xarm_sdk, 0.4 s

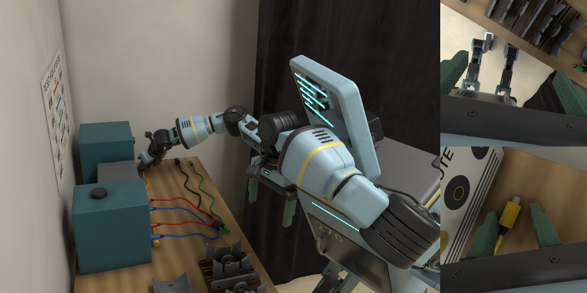R 323 -877 877, 16 -58 -80, -96 -27 1, 42. L 359 -69 1132, 0 0 -100, 0 -100 0, 110. Base. Camera 898 439 1615, -55 -73 -41, -81 58 4
right.set_servo_cartesian([323.3, -877.3, 877.2, 179.5, -37.1, -74.1])
right.set_gripper_position(322)
left.set_servo_cartesian([359.2, -69.2, 1132.3, 180.0, 0.0, 0.1])
left.set_gripper_position(850)
base.move(0.0, 0.0, 0.0)

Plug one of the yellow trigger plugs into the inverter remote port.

right.set_servo_cartesian([317.6, -874.8, 877.6, 179.0, -37.1, -80.3])
left.set_servo_cartesian([359.3, -69.2, 1132.2, 179.9, 0.0, 0.1])
base.move(0.1, 0.0, 0.0)
